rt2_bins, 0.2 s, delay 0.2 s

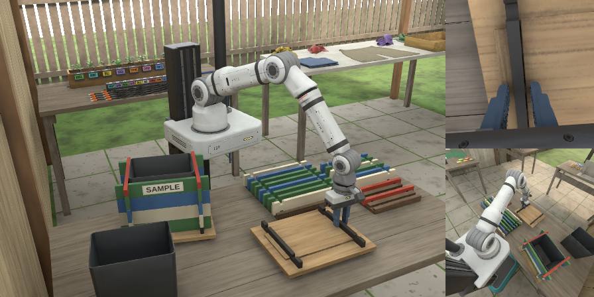R 690 113 53, 0 0 -100, -18 -98 0, 24. Base. Camera 1488 -856 880, -77 49 -41, 55 83 -3

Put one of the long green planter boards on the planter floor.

0 125 128 150 128 128 121 200 128 128 128
